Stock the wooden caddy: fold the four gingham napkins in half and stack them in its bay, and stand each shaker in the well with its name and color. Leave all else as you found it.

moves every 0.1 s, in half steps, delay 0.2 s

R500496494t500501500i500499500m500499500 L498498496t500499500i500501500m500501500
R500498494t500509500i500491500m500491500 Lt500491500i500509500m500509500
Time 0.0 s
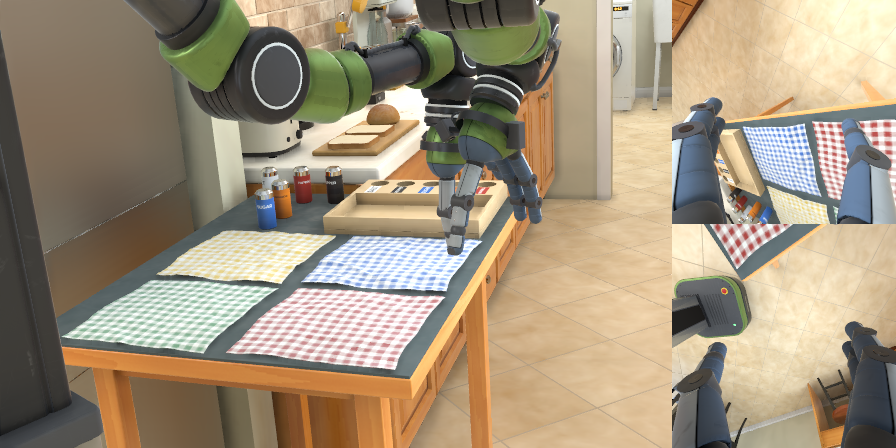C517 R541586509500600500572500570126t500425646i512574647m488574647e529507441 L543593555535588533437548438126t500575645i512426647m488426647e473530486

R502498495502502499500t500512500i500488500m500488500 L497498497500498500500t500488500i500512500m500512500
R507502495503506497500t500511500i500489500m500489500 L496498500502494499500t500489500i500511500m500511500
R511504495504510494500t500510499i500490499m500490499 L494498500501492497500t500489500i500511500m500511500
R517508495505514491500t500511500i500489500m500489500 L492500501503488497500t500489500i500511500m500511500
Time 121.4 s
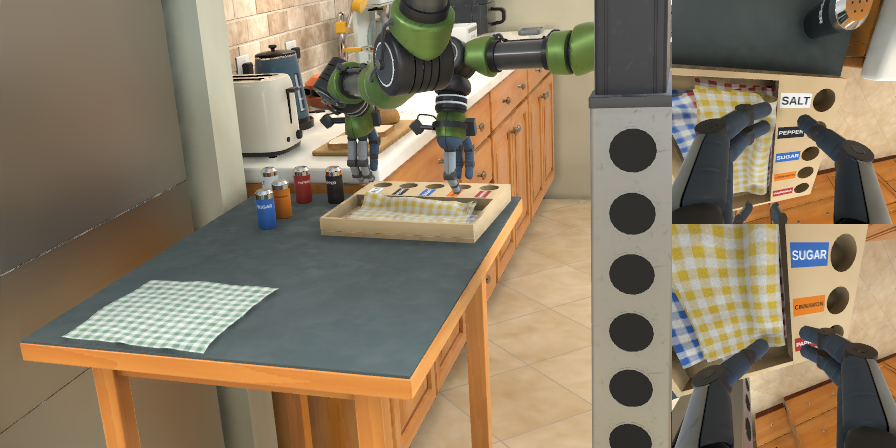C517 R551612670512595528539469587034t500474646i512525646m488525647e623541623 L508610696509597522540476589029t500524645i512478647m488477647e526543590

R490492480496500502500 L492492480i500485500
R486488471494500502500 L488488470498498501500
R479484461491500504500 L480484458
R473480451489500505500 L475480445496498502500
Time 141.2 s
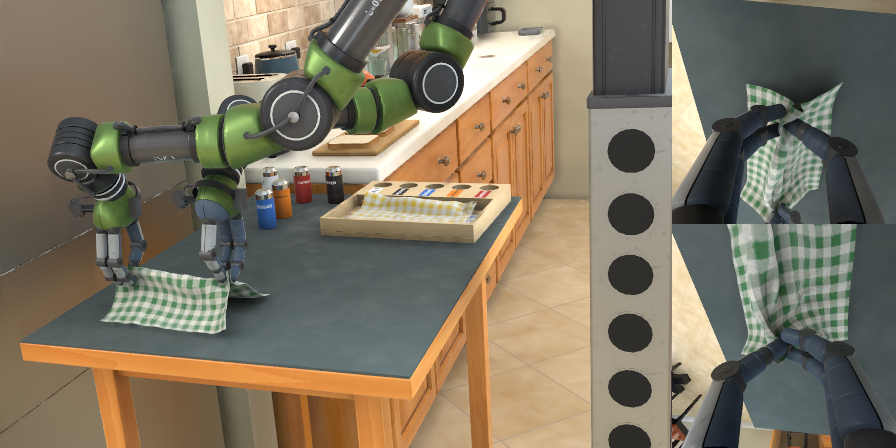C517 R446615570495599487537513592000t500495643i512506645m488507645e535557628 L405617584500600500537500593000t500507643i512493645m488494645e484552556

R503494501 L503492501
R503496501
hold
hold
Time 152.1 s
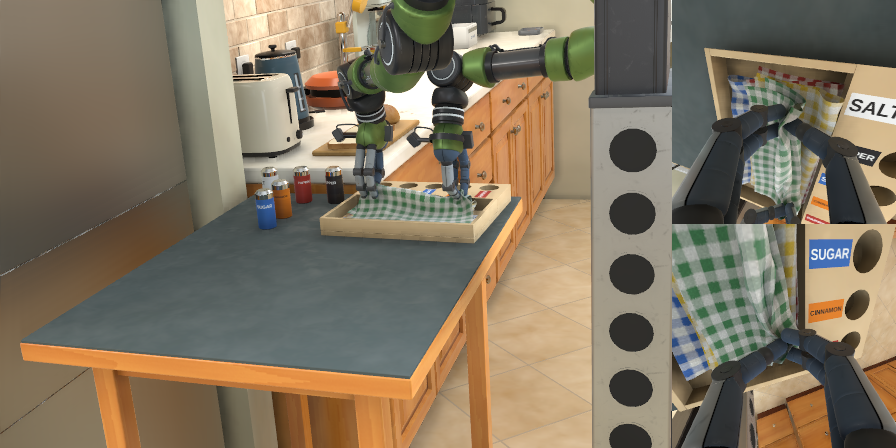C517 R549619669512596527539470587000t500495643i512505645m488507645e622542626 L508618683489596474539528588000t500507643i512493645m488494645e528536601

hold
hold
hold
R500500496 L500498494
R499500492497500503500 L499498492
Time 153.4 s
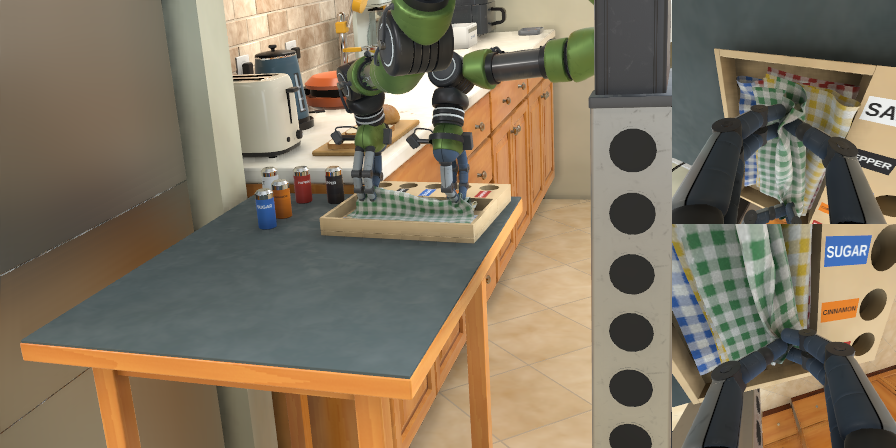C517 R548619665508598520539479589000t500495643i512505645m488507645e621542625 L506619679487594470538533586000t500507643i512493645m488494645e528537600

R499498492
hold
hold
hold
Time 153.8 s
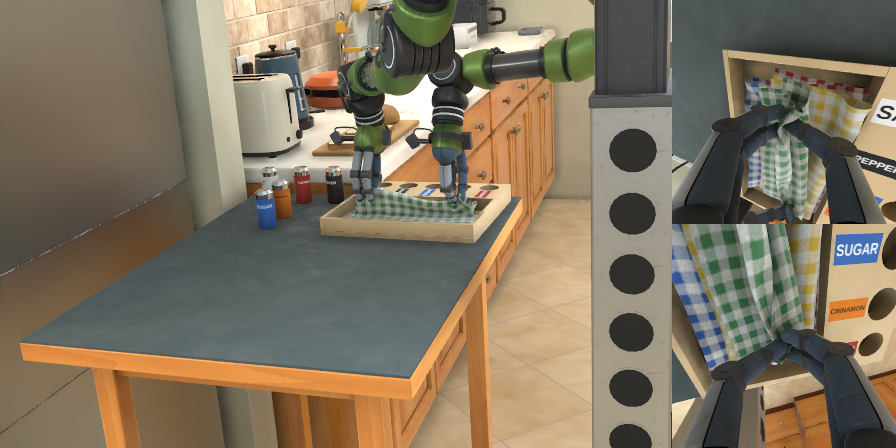C517 R547619664507598517540481590000t500495643i512506645m488507645e621542625 L505619678486594469538534586000t500507643i512493645m488494645e528537599

R501496497 L501496497502500499500
R502492499 L502494499504500498500
R502486499504500498500 L503488501507500497500
R503480501506500498500 L503482503513500495500
R503472501507500497500 L503474503517500493500
R504464505509500496500 L505466507521500489500
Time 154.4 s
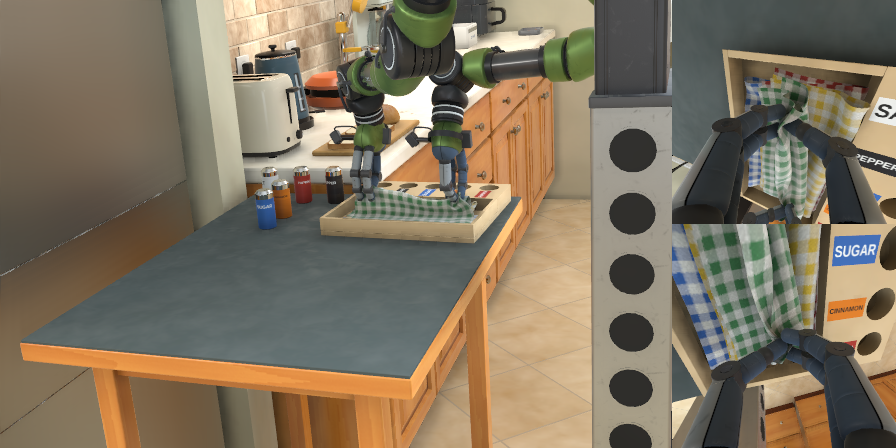C517 R547618664508598518539480590000t500495643i512506645m488507645e622542625 L506618678487595471538532587000t500507643i512493645m488494645e528539597

R507460506511500495500 L506462508523500488500
R505458507511500495500 L505460511526500489500
R506458508511500495500 L505462513526500489500
R506458508509500496500 L506462515526500489500
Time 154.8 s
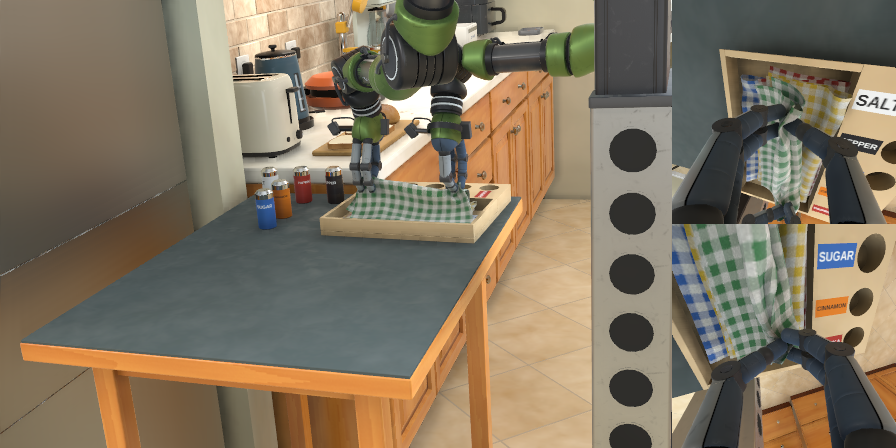C517 R548612665510597523539475589000t500495643i512505645m488507645e624541627 L506612680493598483540519590000t500507643i512493645m488494645e528543591

R507458512509500496500 L510462518526500489500
R505458513509500496500 L510462518526500489500
R508460514509500496500 L510462520526500489500
R506460515509502496500 L509462522525500487500
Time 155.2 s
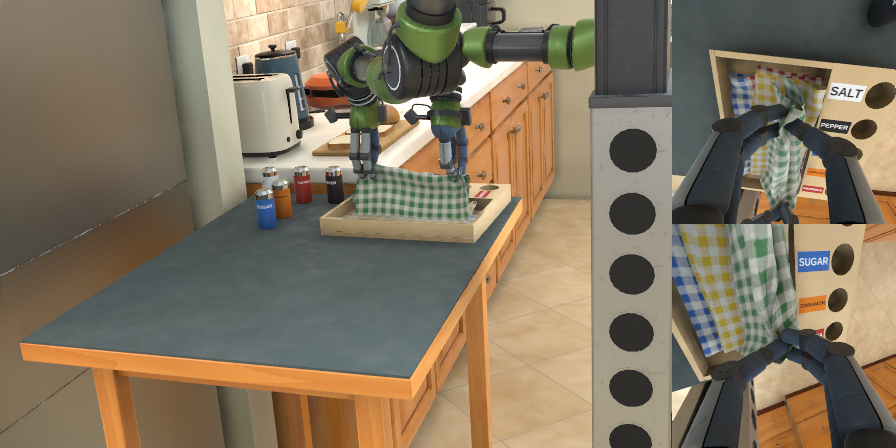C517 R548606667512595528538470587000t500495643i512505645m488507645e625541627 L507607683498600496540505591000t500507643i512493645m488494645e529545587

R509462516509500496500 L509464522527500487500
R508464518509500496500 L510466524528500488500
R510468520509500496500 L511470526530500488500
R510470520507500497500 L513474525528500488500
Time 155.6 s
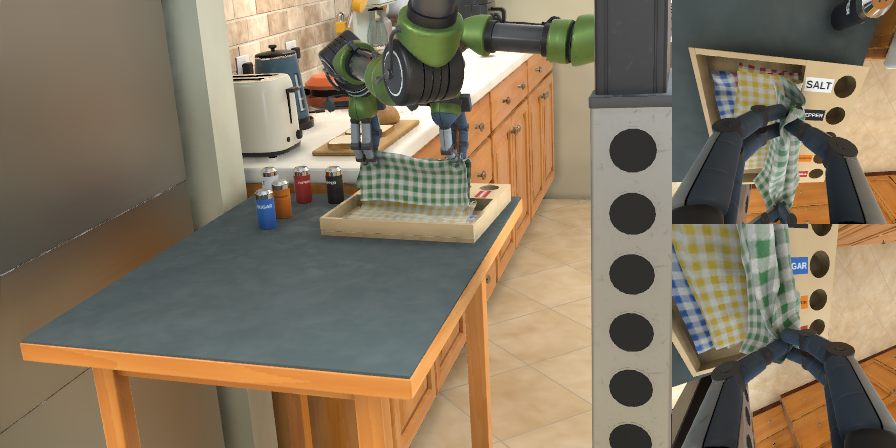C517 R550598671514593533538464585000t500495643i512506645m488507645e625541627 L509600688506599513540486591000t500507643i512494645m488494645e529546583

R510474518507500497500 L512480523526500489500
R506480515 L510484520522500491500
R505486511506500498500 L506488515517500493500
R503490507 L504492509511500495500
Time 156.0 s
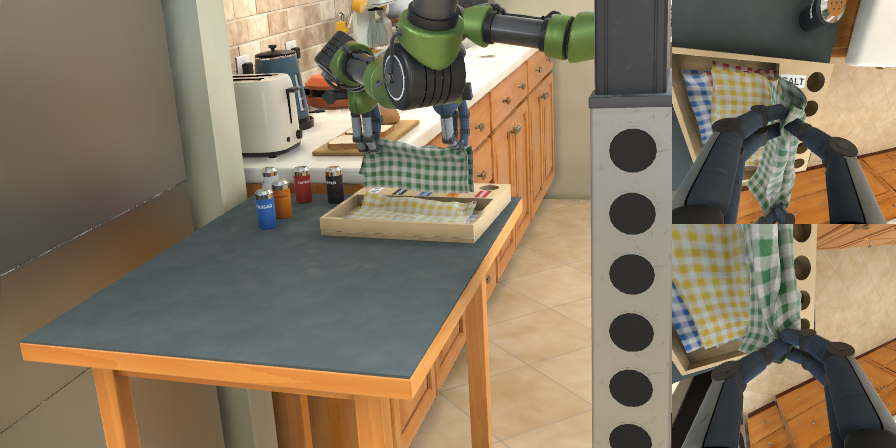C517 R551594674516592537537460584000t500495643i512506645m488507645e624541626 L511596692512595528539470587000t500507643i512494645m488494645e529547581

L502494504507500497500
hold
hold
hold
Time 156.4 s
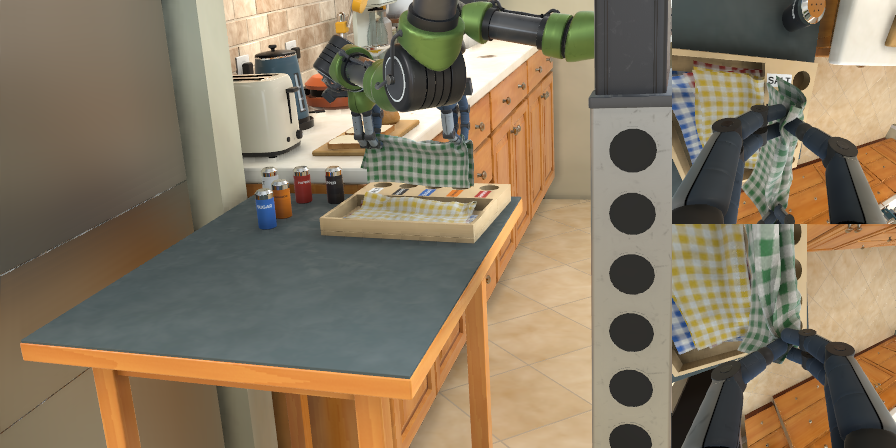C517 R552592676516591538537458583000t500495643i512506645m488507645e623542626 L512595695515593534538463585000t500507643i512494645m488494645e529548580

hold
hold
hold
hold
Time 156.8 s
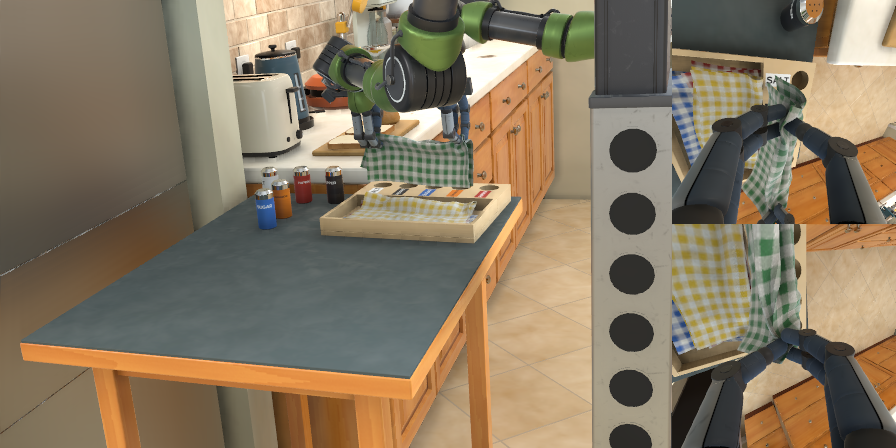C517 R552592676516591539537458583000t500495643i512506645m488507645e623542626 L512594695515593534538462585000t500507643i512494645m488494645e529548580

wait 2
R502500495 L502498495498500501500
R501500491498500501500 L501498491
R499498487496500502500 L499498487496500502500
R495498483 L495500483496500502500
R493498479494500502500 L493498479494500502500
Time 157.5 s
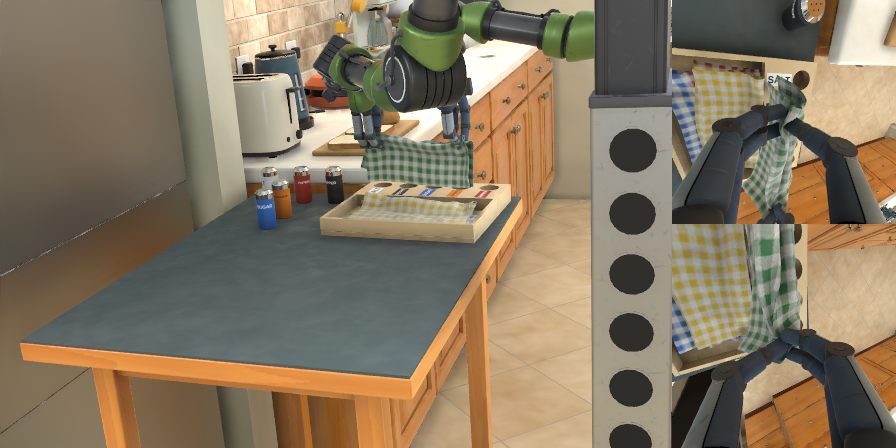C517 R552592675516591538537459583000t500495643i512506645m488507645e624541626 L512594694515593533538464585000t500507643i512494645m488494645e529548580

R492500475494500502500 L492498475493500503500
R492498471493500503500 L491498473491500504500
R491498467493500503500 L490498470491500504500
R489498463491500504500 L490498465489500505500
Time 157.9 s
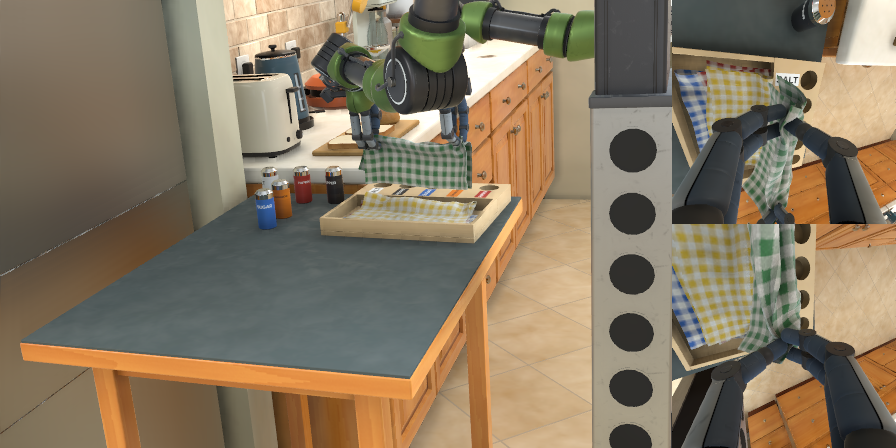C517 R550592671515592535537462585000t500495643i512506645m488507645e625541628 L510595690513595529538468587000t500507643i512494645m488494645e529548579

R486500460490500506500 L487498460487500505500
R486500456488500507500 L486500456485500506500
R484500452485500506500 L484500450483500507500
R483500449485500506500 L481500449482500510500
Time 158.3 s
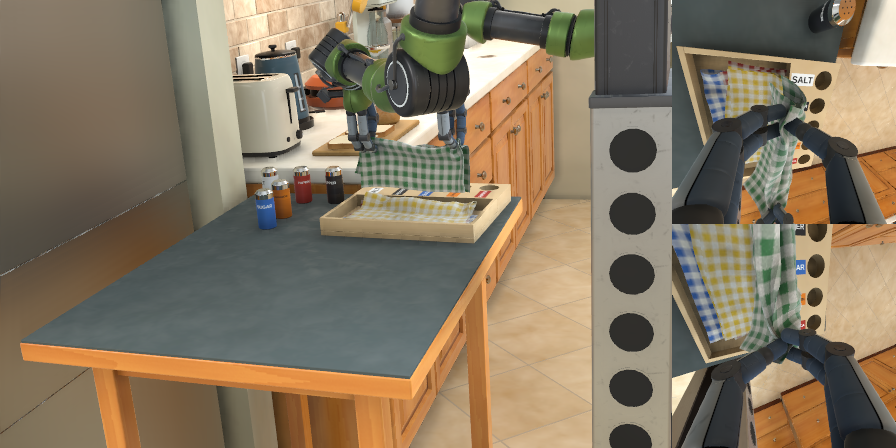C517 R548592665512595530538468587000t500495643i512506645m488507645e627541632 L508595684511597523539475588000t500507643i512494645m488494645e529549576

R482500447485500506500 L480500448480500510500
R482500447483500507500 L480500448480500508500
R482500447483500507500 L481502445480500508500
R482500447483500507500 L481502445482500508500
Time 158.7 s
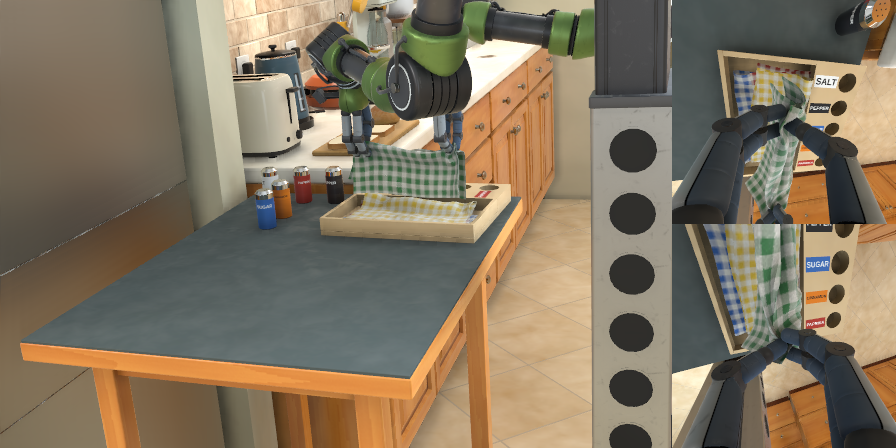C517 R544593657509597521539477589000t500495643i512506645m488507645e629541636 L504595675506599512540486591000t500507643i512494645m488494645e530550574

R481502445485500506500 L481504443483500507500
R481502445485500506500 L481504443483500507500
R481504445484500509500 L481506445482500508500
R481504445484500509500 L481508445480500508500
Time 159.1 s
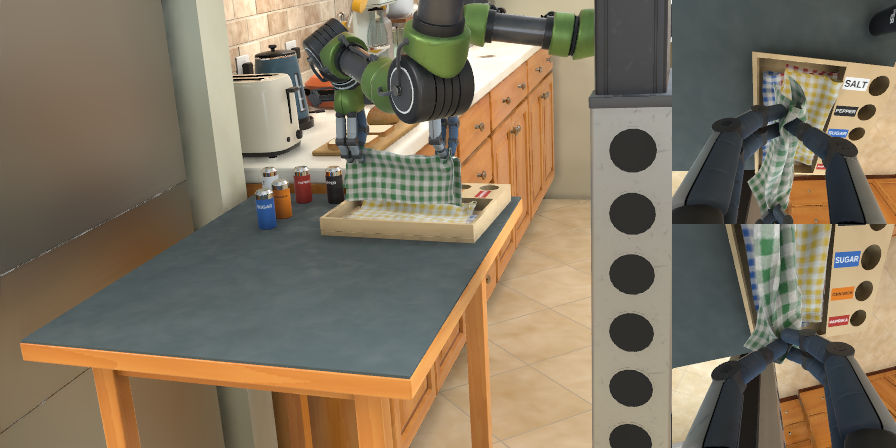C517 R541593648506599513540486591000t500495643i512506645m488507645e630541642 L501596666501600502541497591000t500507643i512494645m488494645e530551571

R482506447482500510500 L482510447478500509500
R483508449482500508500 L482512447478500509500
R483514449482500508500 L482518447480500510500
R483518449483500507500 L481524445484500509500
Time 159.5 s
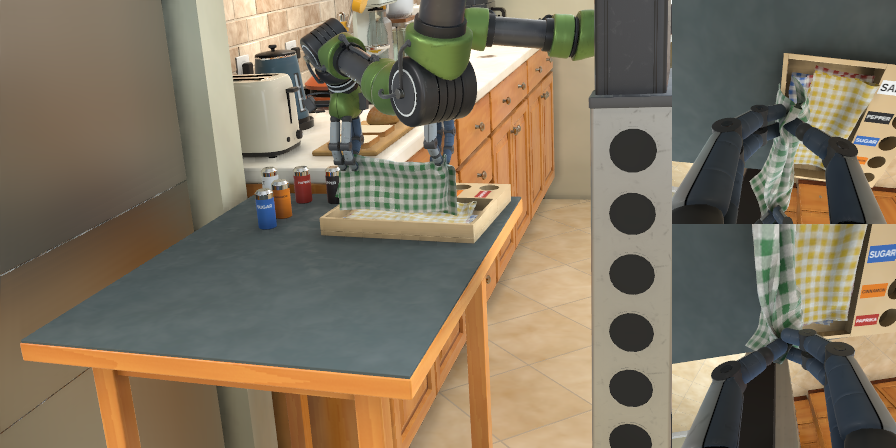C517 R538594640501600504540495591000t500495643i512506645m488507645e630541645 L498597658497600492541509591000t500507643i512494645m488494645e531551570

R487524458487500505500 L485532454488500507500
R493528473491500504500 L490536472487500505500
R502532499 L501540497489500505500
R509534522 L508542520491500504500
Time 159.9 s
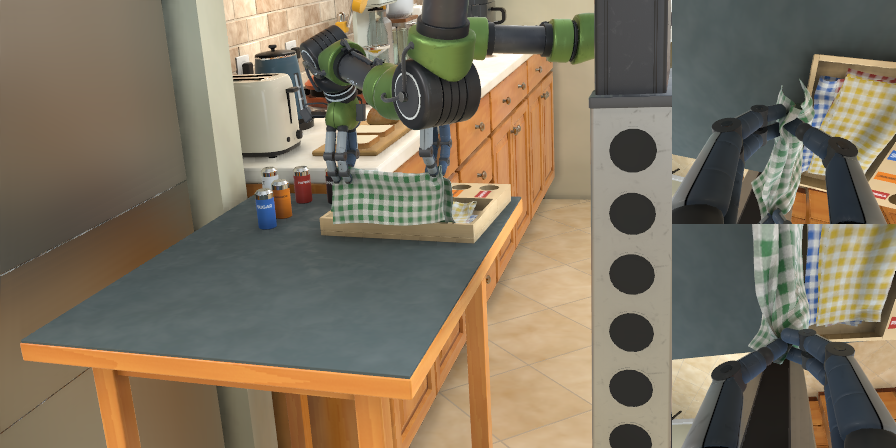C517 R535598632498600495540505591000t500495643i512506645m488507645e630542650 L495602649492598482540520590000t500507643i512494645m488494645e532552567

R517532541504500498500 L515536535
R520526548507500497500 L517528541
R522522554511500495500 L519518544
R523518555513500495500 L519514544
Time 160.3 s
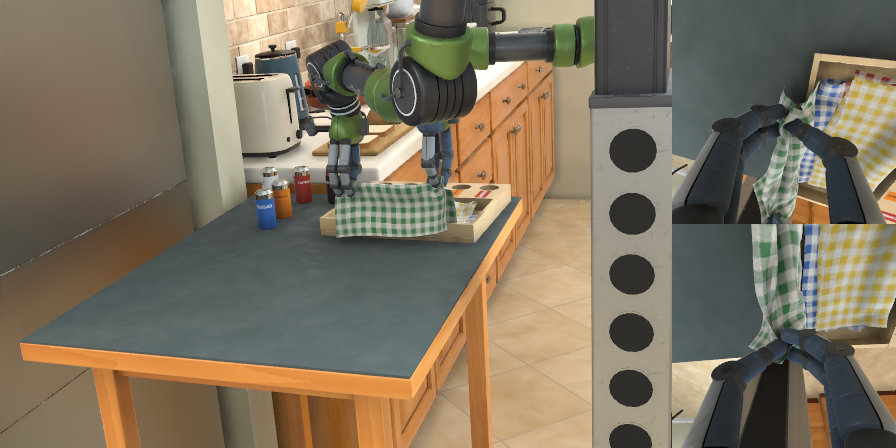C517 R536603636498600495540505591000t500495643i512506645m488507645e630541645 L496608653491597478540524589000t500507643i512494645m488494645e531551571

R524516557515500494500 L519512544
R524516557515500494500 L519510544
R524516557515500494500 L519508544
R523516555517500493500 L519508544
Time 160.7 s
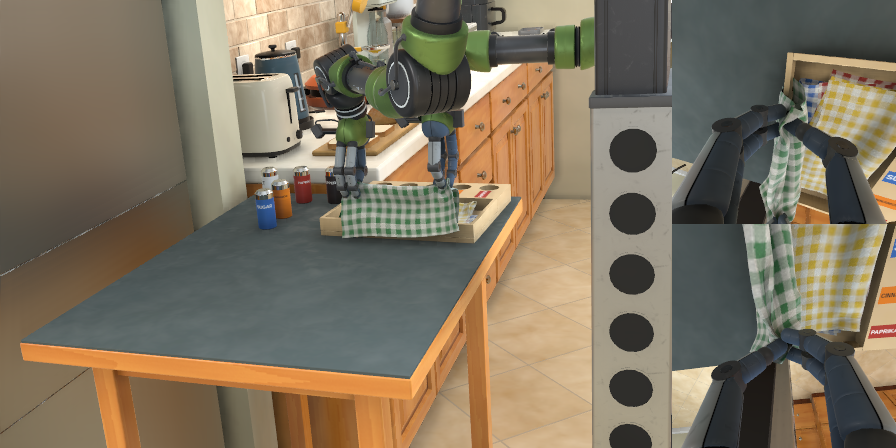C517 R541606647501600503540497591000t500495643i512506645m488507645e629541635 L499611661490597478540524589000t500507643i512494645m488494645e530548578

R522518554517500493500 L519510544500500500500
R522518552517500493500 L520510544
R520520548517500493500 L518512542
R517520545517500493500 L517512541
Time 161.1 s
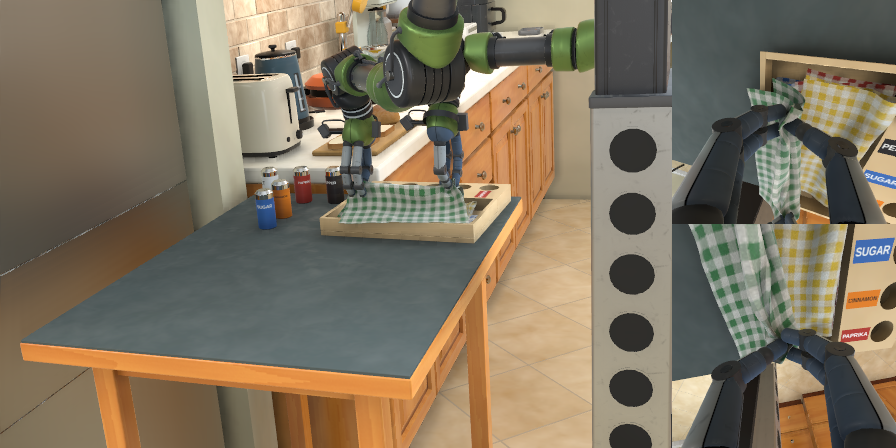C517 R545610656505599512540487591000t500495643i512505645m488507645e626541629 L502613669490597477539525588000t500507643i512494645m488494645e529546585

R514522540517500493500 L515514537
R514522533515500494500 L514512533
R512522528511500495500 L514512529
R511522521509500496500 L512512523
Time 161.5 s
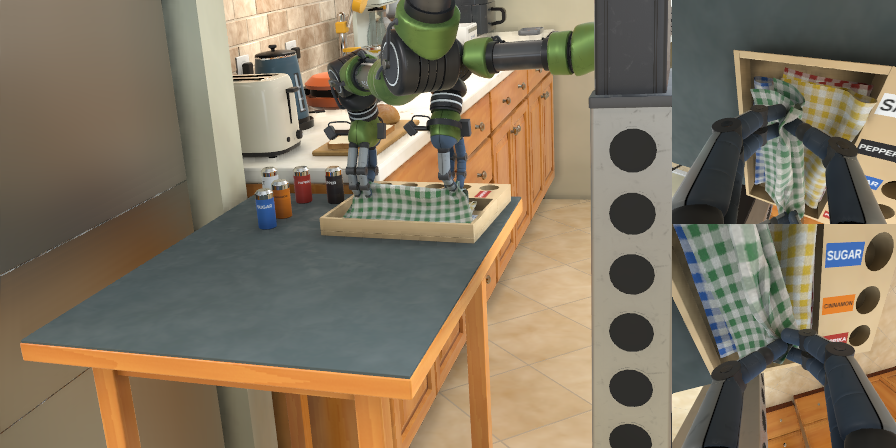C517 R547613664509597520539478589000t500495643i512505645m488507645e624542626 L505615676490597477539525588000t500507643i512494645m488494645e528542592

R510520518509500496500 L510512520
R507518512507500497500 L509510516
R506516510507500497500 L506508515
R505512507 L506506510
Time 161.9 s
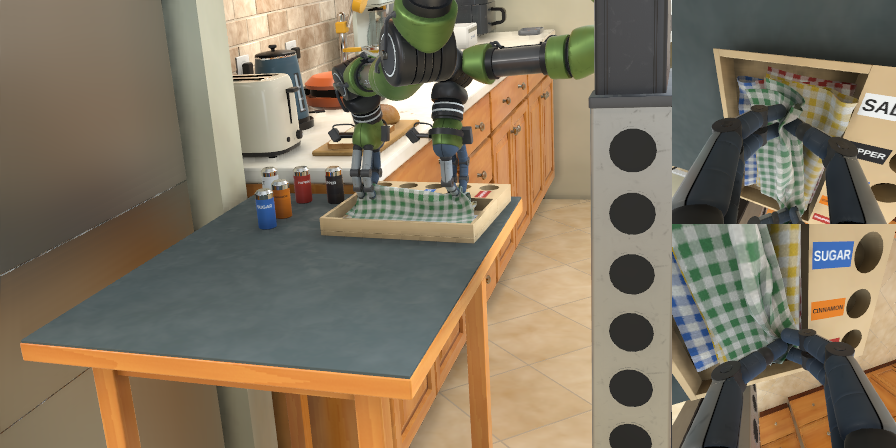C517 R549617668511596525539472588000t500495643i512505645m488507645e622542626 L506618680490597477539525589000t500507643i512494645m488494645e528540596

R503508503504500498500 L505504507
R503504501 L504502505
R502502499
hold
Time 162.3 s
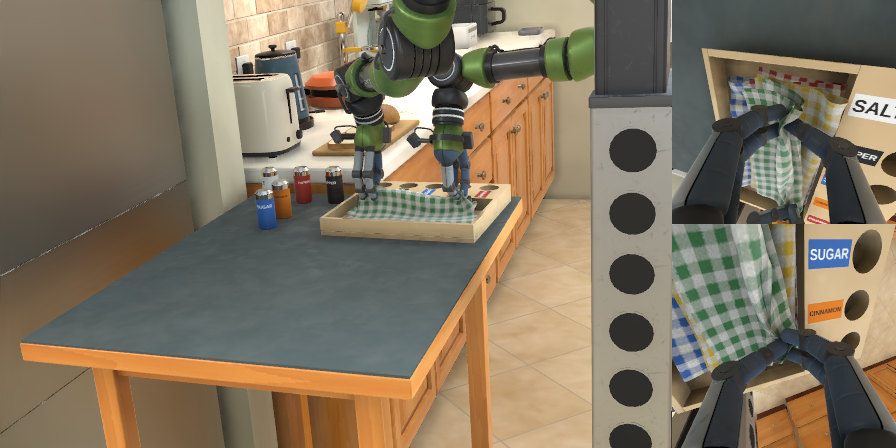C517 R549619669512595527538470587000t500495643i512505645m488507645e622542626 L507619682490597477539525589000t500507643i512494645m488494645e528538598

hold
R501498497 L500496496
R501496497
R500490496 L500492496
R500486494499500503500 L500488496
R499480492 L500482494
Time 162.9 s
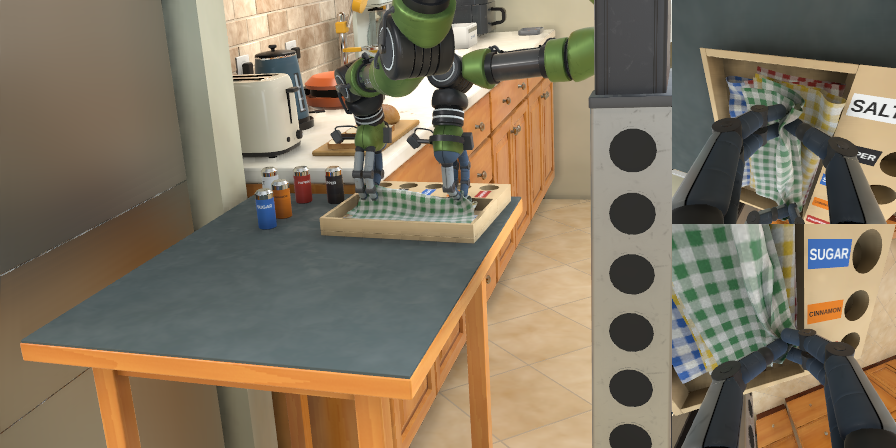C517 R549619669512595527538470587000t500495643i512505645m488507645e622542626 L507619682490597477539524589000t500507643i512494645m488494645e528538598

R498476490496500502500 L499478492
R497470488496500502500 L498474490
R498466484494500502500 L497472488
R497462482494500502500 L496468486
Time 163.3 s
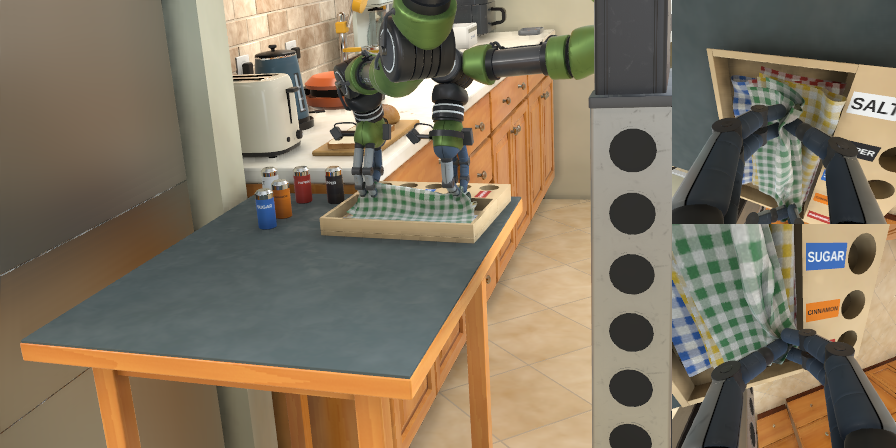C517 R549616668511596526539471588000t500495643i512505645m488507645e623542626 L507616681491597477539524589000t500507643i512494645m488494645e528539597

R495460478494500502500 L495464483
R492456475493500503500 L493460479
R490452472491500504500 L492458475
R489448468489500505500 L490454472
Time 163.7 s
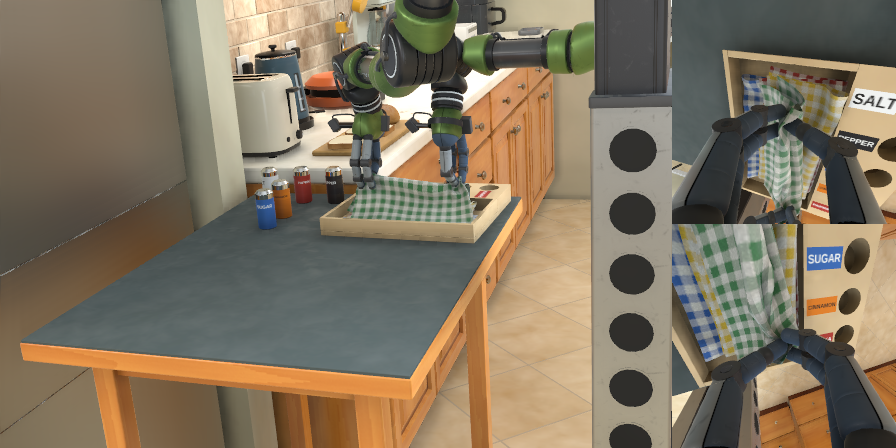C517 R548609666510597523539475589000t500495643i512505645m488507645e624541626 L506611679490597478540524589000t500507643i512494645m488494645e529541593

R489444463487500505500 L489450468502500499500
R487446460487500505500 L486450462
R486452456487500505500 L487456458
R484464452487500505500 L486466456
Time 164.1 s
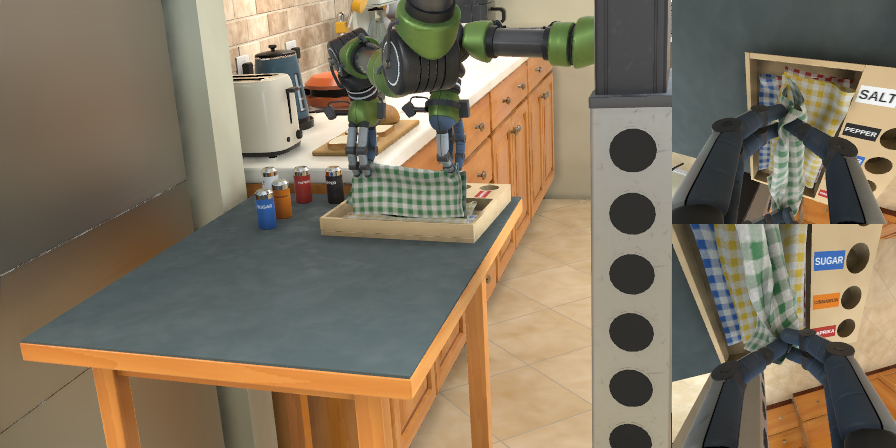C517 R546601660507598517540482590000t500495643i512505645m488507645e626541628 L504603675491597478540524589000t500507643i512494645m488494645e529544588

R484474450487500505500 L486476456500500500500
R482486447487500505500 L484488452
R481494443489500505500 L484494450
R481498439489500505500 L482500447
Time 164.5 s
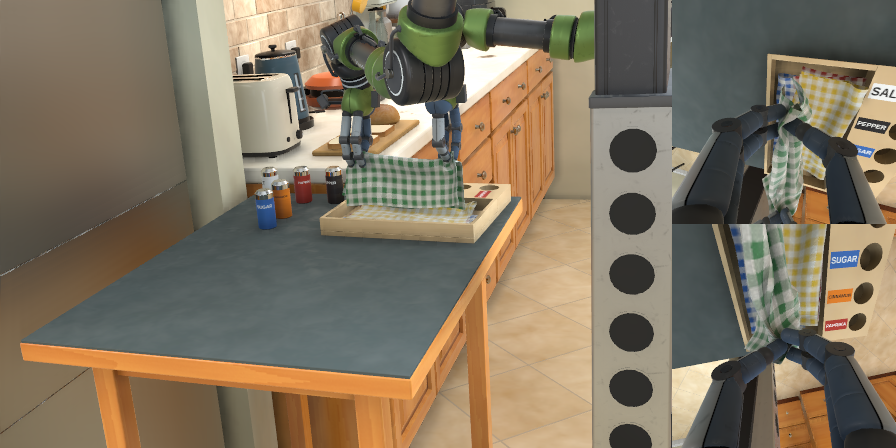C517 R543595653504599510540490591000t500495643i512505645m488507645e628541633 L502598668491597479540523589000t500507643i512494645m488494645e529547582

R480498437489500505500 L481500445
R478498438489500505500 L481502443
R479500439489500505500 L481504443
R480508441488500507500 L479512446
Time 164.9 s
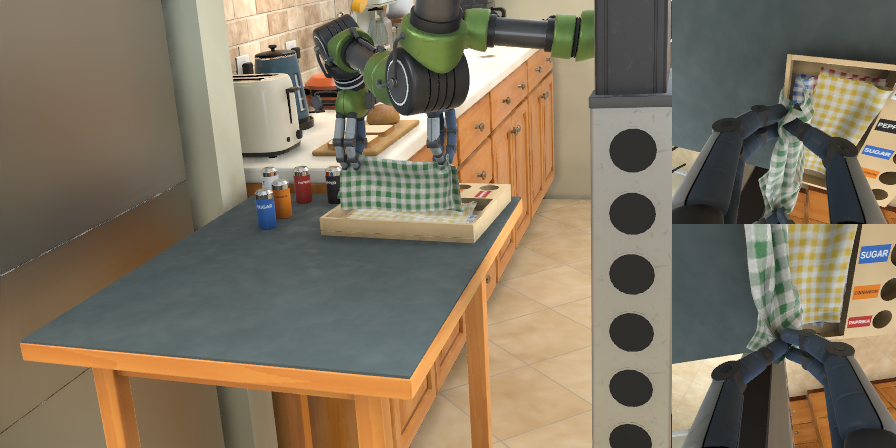C517 R539595643502600503540496591000t500495643i512505645m488507645e630541642 L499598660491597479540523589000t500507643i512494645m488494645e530549575

R481516443488500507500 L479524446498500501500
R487526458490500506500 L487534458496500502500
R493532477491500504500 L494540474494500502500
R503536507496500502500 L502544499493500503500
